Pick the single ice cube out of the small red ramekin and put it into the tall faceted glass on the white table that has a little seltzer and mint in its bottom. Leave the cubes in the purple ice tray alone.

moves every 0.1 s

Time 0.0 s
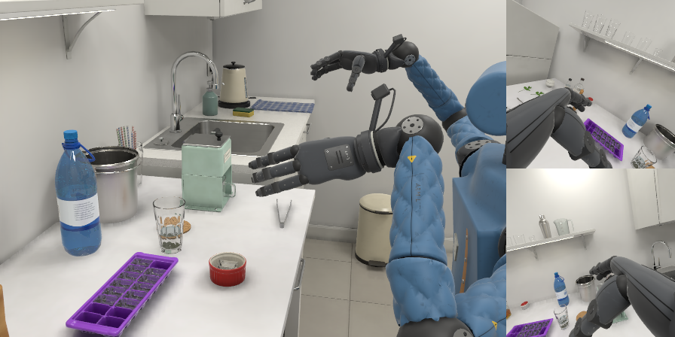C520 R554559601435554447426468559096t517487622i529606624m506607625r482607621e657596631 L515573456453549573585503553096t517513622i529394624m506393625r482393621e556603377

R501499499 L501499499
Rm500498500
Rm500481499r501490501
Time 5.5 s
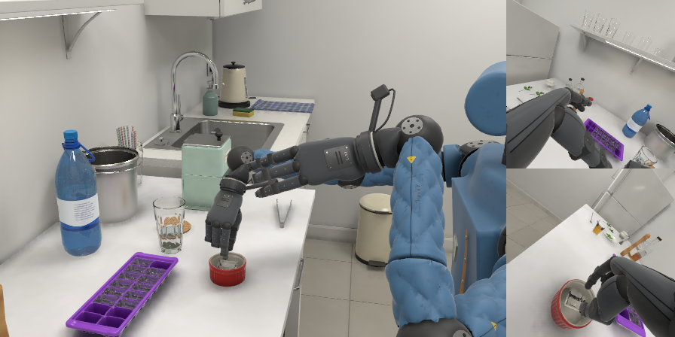C520 R485651525495600499462497408014t517525623i525567625m506544575r487540567e565615571 L514573456453549573585503553096t517513622i529394624m506393625r482393621e556603377

R503515501499500500500
R502511500
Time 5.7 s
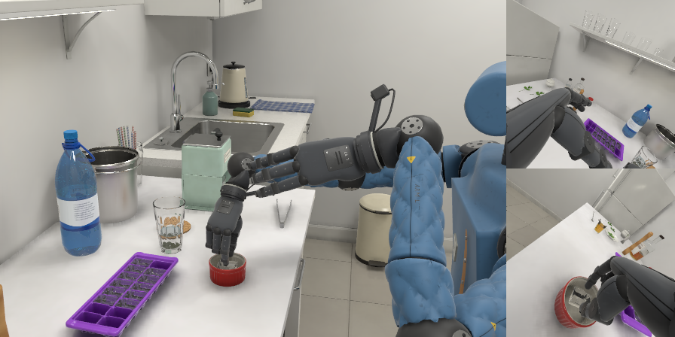C520 R485655525495600498462497408014t517525623i525567625m506544575r487540567e566617572 L514573456453549573585503553096t517513622i529394624m506393625r482393621e556603377

R502509500
R502507500
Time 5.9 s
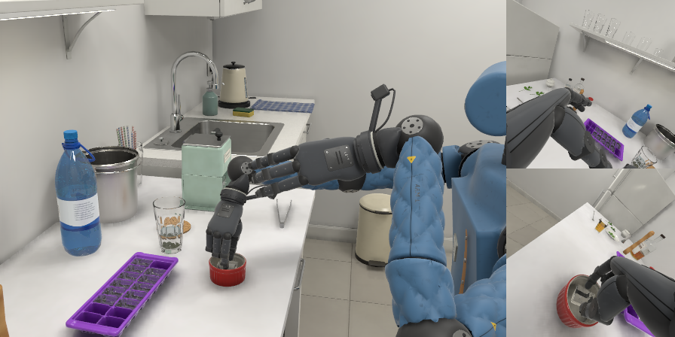C520 R485656525495600498462496408014t517525623i525567625m506544575r487540567e566619571 L514573456453549573585503553096t517513622i529394624m506393625r482393621e556603377

R502504501
R502502501
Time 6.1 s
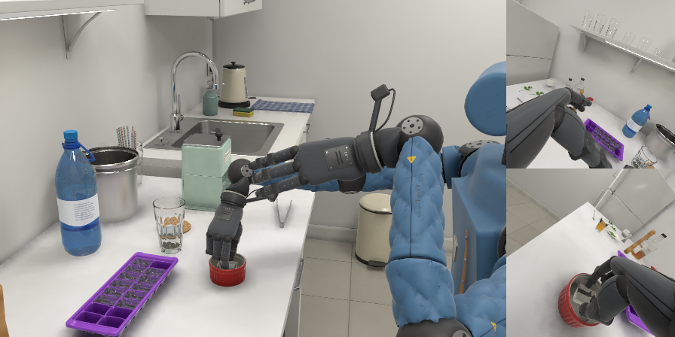C520 R485658525495600498462496408015t517525624i525568625m506544575r487540567e566619571 L514573456453549573585503553096t517513622i529394624m506393625r482393621e556603377

R502501500t500501500
hold
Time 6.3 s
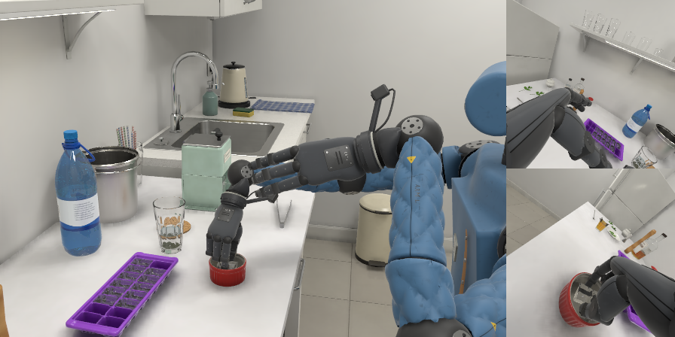C520 R485659525495600498462496408015t517525624i525568625m506544575r487540567e566620571 L514573456453549573585503553096t517513622i529394624m506393625r482393621e556603377

hold
hold
R502497501
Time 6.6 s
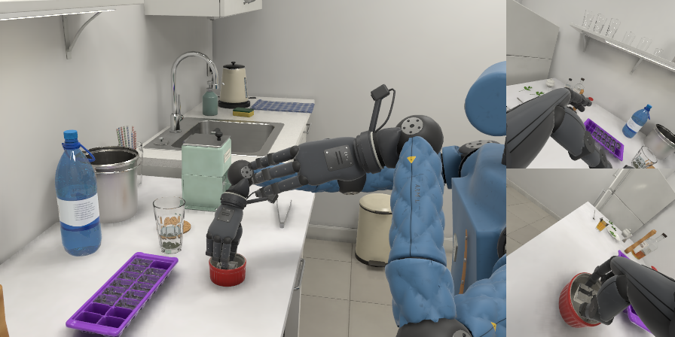C520 R485659525495600498462496408014t517525624i525568625m506544575r487540567e566620571 L514573456453549573585503553096t517513622i529394624m506393625r482393621e556603377

R501494501
R501489501500500501500
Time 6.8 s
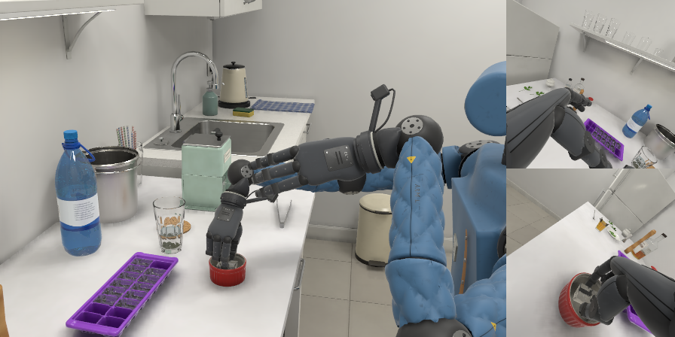C520 R485658525495600498462496408014t517525624i525568625m506544575r487540567e566619571 L514573456453549573585503553096t517513622i529394624m506393625r482393621e556603377

R502484500
R501478501
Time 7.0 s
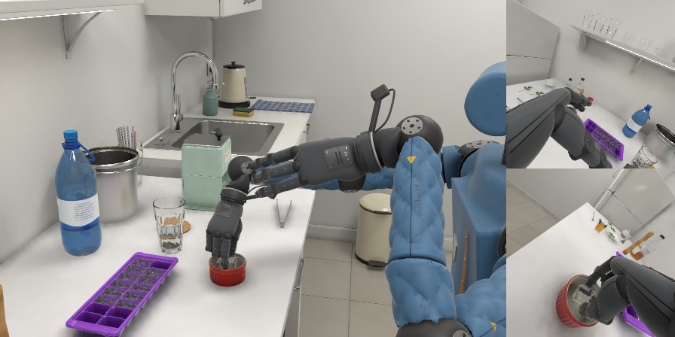C520 R485656525494600498462496408014t517525624i525568625m506544575r487540567e566618572 L514573456453549573585503553096t517513622i529394624m506393625r482393621e556603377

R500473502500502500500t500501500
R500472503498507500500
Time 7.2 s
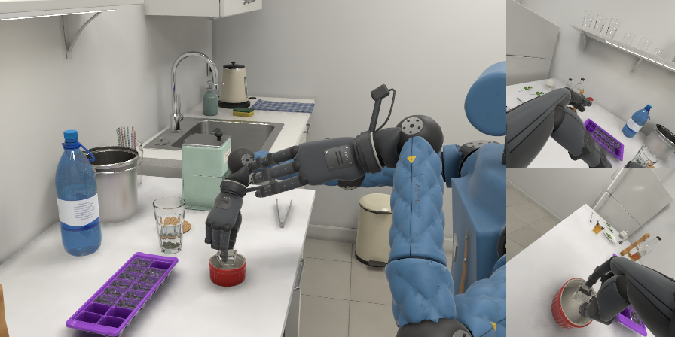C520 R485650525494600498461496408014t517525624i525568625m506544575r487540567e566615572 L514573456453549573585503553096t517513622i529394624m506393625r482393621e556603377

R500474505496511501500i500499501
R498474507496514502500
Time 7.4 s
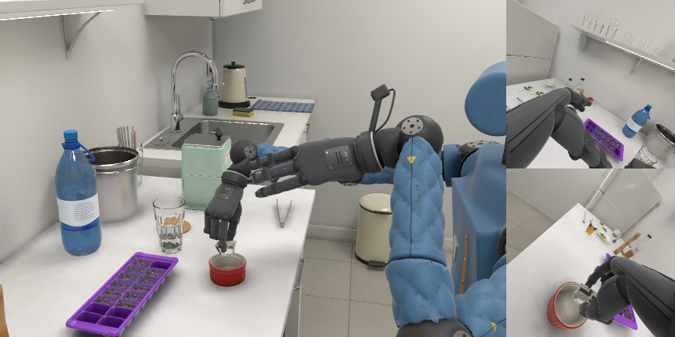C520 R484645525494600497456494411014t517525624i525568625m506544575r487540567e566614575 L514573456453549573585503553096t517513622i529394624m506393625r482393621e556603377

R496473508495516502500
R493473510495516502500t500501500
